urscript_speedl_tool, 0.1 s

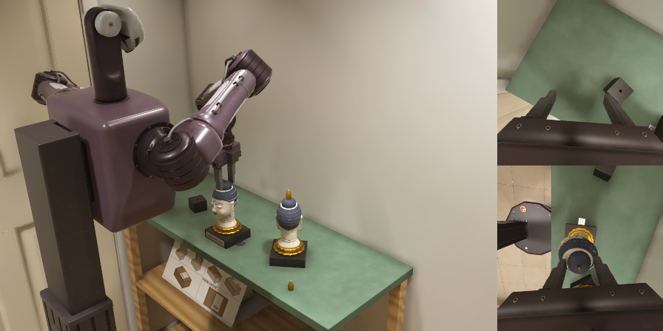R -96 754 1552, 0 100 0, 59 0 81, 49. L -312 835 1769, 14 94 31, 92 0 -39, 85. Base. Camera 948, -1 41 91, 100 3 0

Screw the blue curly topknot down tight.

speedl(in_tool([0.000, 0.000, 0.000, 0.00, 0.00, 0.00]), a=5) # right
rq_move(195) # right
speedl(in_tool([0.000, 0.000, 0.000, 0.00, 0.00, 0.00]), a=5) # left
rq_move(57) # left
set_base([0.000, 0.000, 0.00])
